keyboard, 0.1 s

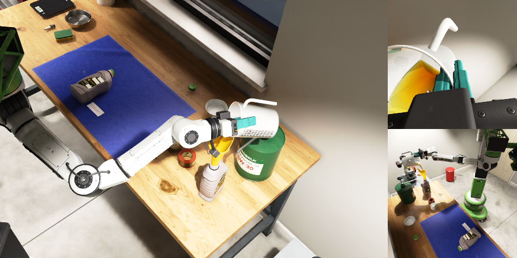R 253 984 842, 93 10 37, 34 -62 -71, 9. Camera 1496, 5 78 63, 100 -7 0

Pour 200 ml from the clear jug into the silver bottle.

> r1 l1 x3
